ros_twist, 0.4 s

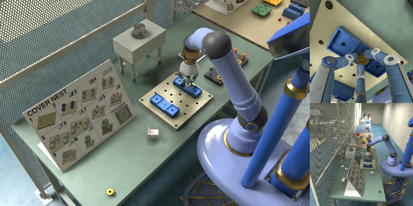R 444 -91 57, 0 1 -100, -99 -13 0, 18, tips 0 -16 145, 20 4 146, -14 7 145. Base. Camera -164 778 1146, 45 -47 -76, -72 -69 0

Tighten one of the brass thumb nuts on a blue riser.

twist: {linear: {x: -0.001, y: 0.000, z: -0.001}, angular: {x: -0.01, y: 0.00, z: -0.66}}
gripper: {position: 0.018}
thumb: {thumb_x: 0.000, thumb_y: 0.000, thumb_z: 0.000}
index: {index_x: 0.000, index_y: 0.006, index_z: 0.001}
middle: {middle_x: 0.000, middle_y: -0.003, middle_z: -0.002}
cmd_vel: {linear: {x: 0.000, y: 0.000}, angular: {z: 0.000}}
